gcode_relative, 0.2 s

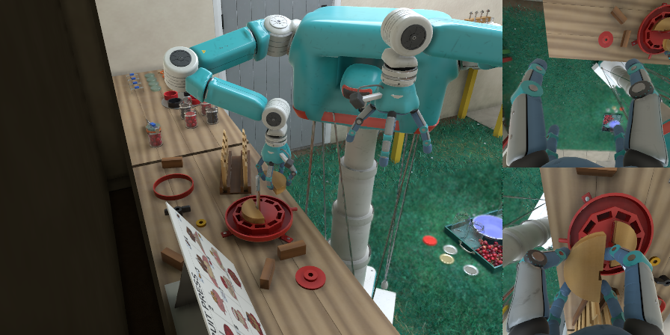R 272 -205 976, -1 -1 -100, -5 -100 1, 59, tips 0 -37 123, 35 0 122, 0 35 122, -38 0 123. L 480 96 1261, 0 0 -100, 0 -100 0, 126, tips 0 73 123, 73 0 123, 0 -73 123, -73 0 123. Base. Camera 1242 116 1664, -78 -32 -53, -36 93 -3

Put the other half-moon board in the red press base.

T1 G91 G1 X0.0 Y1.1 Z-43.9 A0.0 B0.1 C0.1 S44.2
T1 M100 (index) 0.0 0.0 0.9
T1 M100 (middle) 0.0 1.0 0.0
